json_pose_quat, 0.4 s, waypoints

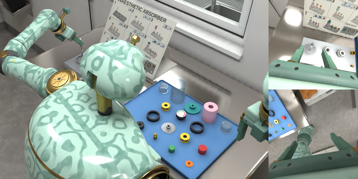R 331 -279 361, 0 0 -100, -5 -100 0, 110. L 327 723 174, 61 10 -79, 16 -99 0, 58. Base. Camera -208 -497 993, 44 61 -66, 81 -58 0
{"right": {"position": [0.331, -0.279, 0.361], "rotation": [0.001, 1.000, -0.024, 0.000], "gripper": 0.110}, "left": {"position": [0.327, 0.723, 0.174], "rotation": [0.024, -0.943, -0.077, -0.323], "gripper": 0.058}, "base": [0.000, 0.000, 0.000]}

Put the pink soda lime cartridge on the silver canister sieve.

{"right": {"position": [0.331, -0.280, 0.361], "rotation": [0.003, 1.000, -0.020, 0.000]}, "left": {"position": [0.362, 0.645, 0.211], "rotation": [0.019, -0.957, -0.075, -0.279], "gripper": 0.076}}
